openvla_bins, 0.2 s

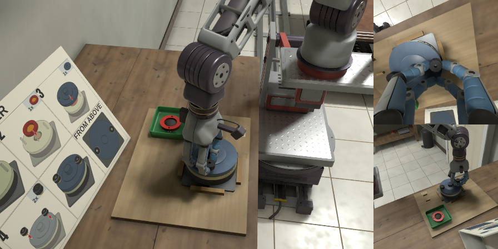R 35 82 848, 1 74 67, -45 61 -66, 19, tips 19 -17 146, 18 18 146, -18 6 142, -18 -6 142. Base. Camera 720, 0 -74 -67

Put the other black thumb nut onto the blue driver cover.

129 127 129 128 135 134 9 128 128 128 128 128 128 128 128 128 128 128 128 128 128 128
